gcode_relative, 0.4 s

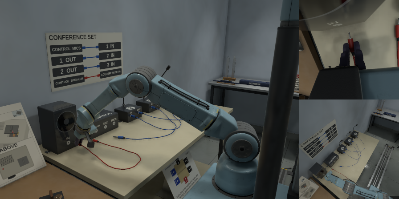R 768 151 49, 48 1 -88, 1 -100 0, 11. Base. Camera -127 803 568, 56 -78 -27, -81 -58 0

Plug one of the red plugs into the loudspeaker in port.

G91 G1 X1.0 Y-5.5 Z1.3 A0.0 B0.0 C-0.8 S0.0
